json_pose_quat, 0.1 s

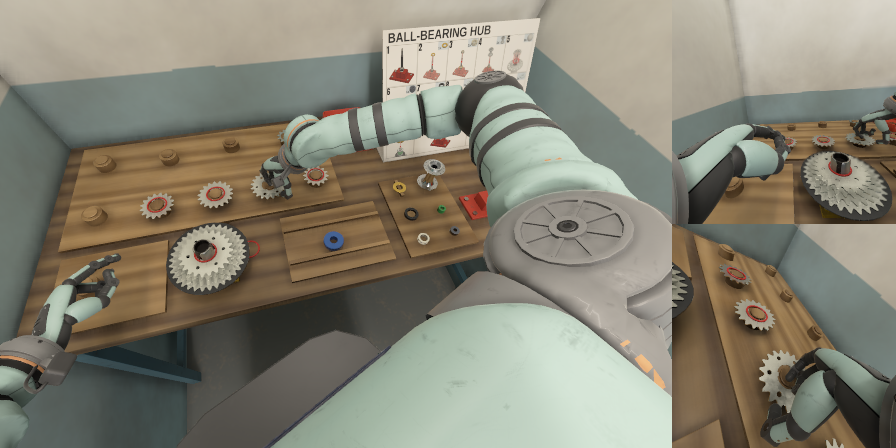R 511 -202 33, -12 12 -99, 98 18 -10, 21, tips 14 16 91, 14 63 91, 5 36 61. L 389 110 137, 17 -69 -71, -98 -5 -18, 0, tips 27 -66 80, 24 -92 102, 4 -34 54. Base. Camera 94 -43 578, 41 -34 -84, -58 -81 5
{"right": {"position": [0.511, -0.202, 0.033], "rotation": [0.084, -0.641, -0.763, -0.005], "gripper": 0.021, "thumb": [0.014, 0.016, 0.091], "index": [0.014, 0.063, 0.091], "middle": [0.005, 0.036, 0.061]}, "left": {"position": [0.389, 0.110, 0.137], "rotation": [0.194, 0.644, -0.663, 0.328], "gripper": 0.000, "thumb": [0.027, -0.066, 0.080], "index": [0.024, -0.092, 0.102], "middle": [0.004, -0.034, 0.054]}, "base": [0.000, 0.000, 0.000]}

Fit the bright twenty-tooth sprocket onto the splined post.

{"right": {"position": [0.512, -0.201, 0.044], "rotation": [0.075, -0.639, -0.766, -0.001], "thumb": [0.014, 0.016, 0.090], "index": [0.014, 0.063, 0.092], "middle": [0.005, 0.036, 0.062]}, "left": {"index": [0.024, -0.091, 0.102]}}
